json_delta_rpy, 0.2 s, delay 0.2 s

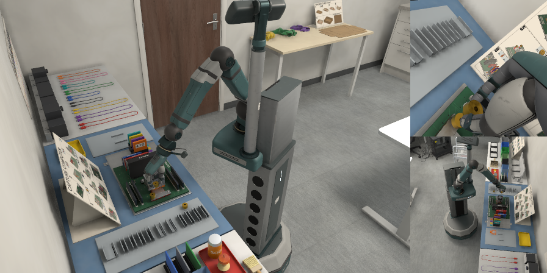R 180 526 121, 0 0 -100, 25 97 0, 8, tips 15 30 125, 15 64 126, 7 44 66. Base. Camera -608 1209 1064, 50 -65 -57, -80 -61 -1

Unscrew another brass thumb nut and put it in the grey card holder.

{"arm": {"position": {"x": -24.0, "y": 18.2, "z": -28.8}, "rotation": {"roll": 0.2, "pitch": 0.2, "yaw": 2.6}, "grip": 0.00, "middle": {"middle_x": 0.1, "middle_y": 0.5, "middle_z": -1.6}}}
